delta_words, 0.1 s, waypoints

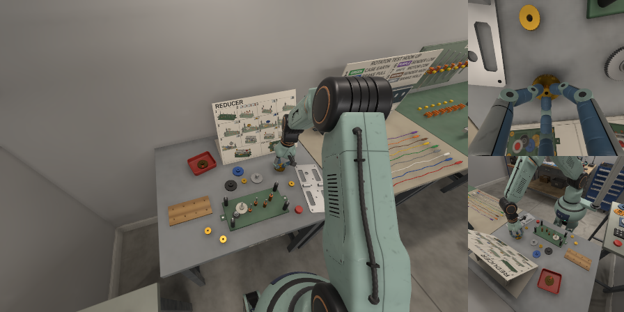R 226 688 540, 0 100 0, -94 0 35, 11, tips 0 -13 146, 13 8 146, -11 7 146. Base. Camera 715, 0 76 65, 100 0 0

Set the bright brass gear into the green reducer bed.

R up 8 tipaway 0 close 11t500509496i488493494m510493494 B500500500
